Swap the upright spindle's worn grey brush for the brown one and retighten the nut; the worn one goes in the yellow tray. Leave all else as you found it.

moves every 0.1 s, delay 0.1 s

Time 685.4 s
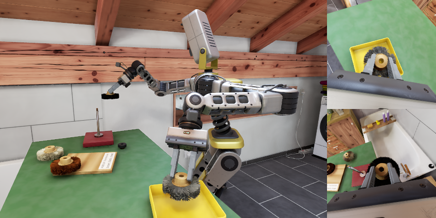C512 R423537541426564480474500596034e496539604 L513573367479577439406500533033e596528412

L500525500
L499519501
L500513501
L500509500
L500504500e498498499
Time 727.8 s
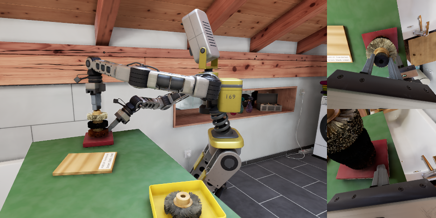C512 R424586518431566469459500591000e502561594 L418553499500600500523500597037e477511459

L500501500500556500500
L500501500500557500500
L500501500500557500500
L500501500500557500500
L500501500500557500500
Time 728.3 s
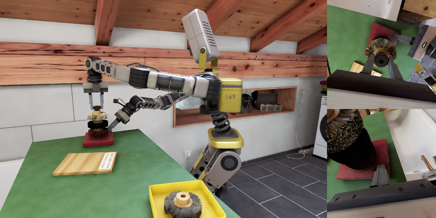C512 R424586518431566469459500591000e502561594 L418553499500600500595500530037e476512459

L500501500500557500500
L500501500500557500500
L500501500500557500500
L499501500500557500500
L499501500500557500500
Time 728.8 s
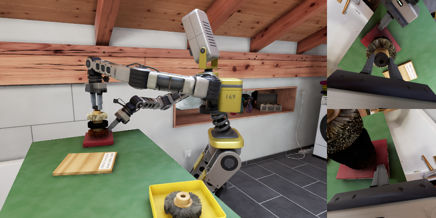C512 R424586518431566469459500591000e502561594 L418553499500600500575500433037e476512459

L499501500500557500500
L499501500500558500500
L500501500500558500500
L500501500500549500500
L499501500500537500494
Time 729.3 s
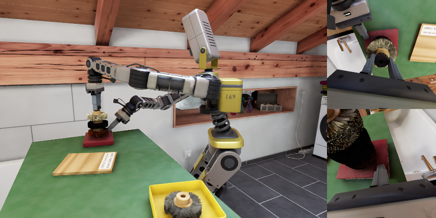C512 R424586518431566469459500591000e502561594 L418553499500600500487500401037e476512459

L500501500500523500500
L500501500
hold
hold
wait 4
L499502500
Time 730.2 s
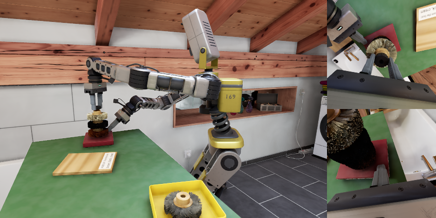C512 R424586518431566469459500591000e502561594 L418553499500600500464500407037e476512459

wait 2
R502501504 L499501500500503499521
R506494508501501498540
R514482515500501499540 L499499500500502500500
R523471521500500500540 L501496500
R528469526500500500540 L501492500
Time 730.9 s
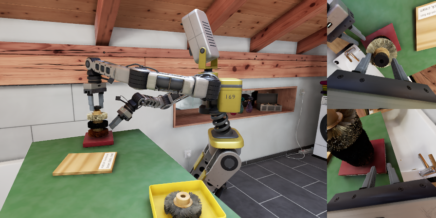C512 R430580524432567470460500592040e503560601 L418552499500600500461500408058e476512459

R528473526500500500540 L500488500
R522480520 L500478500
R514488512 L503468500500500501522
R507494506 L511463498501500504500
L521464495502500508500
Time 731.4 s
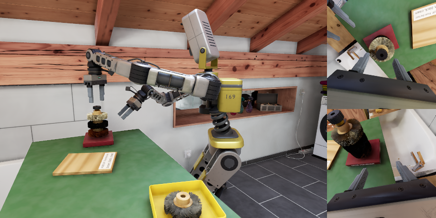C512 R440571533432567470460500592080e506558610 L419541499499600500461500408079e477508461

L526469492502500509500e512486461
L526475493502500509500
L519484496502500507500
L511491497501500504500
L505496498
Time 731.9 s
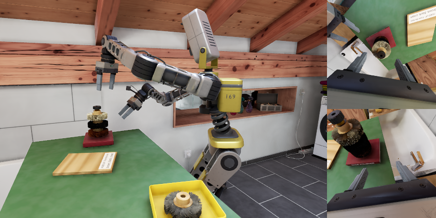C512 R440570533432567470460500592080e506558611 L431528496483599503461497408080e483501445

hold
hold
hold
hold
hold
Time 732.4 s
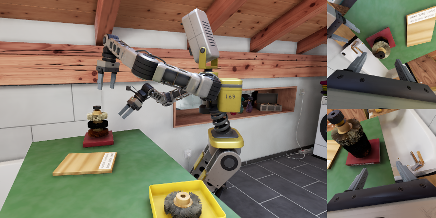C512 R440571533432567470460500592080e506558611 L431527496483599503461497408080e484501443

hold
hold
hold
hold
hold
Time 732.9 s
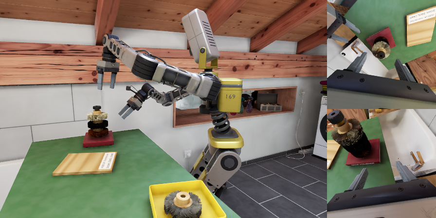C512 R440571533432567470460500592080e506558611 L431527496483599503461497408080e483501444

done
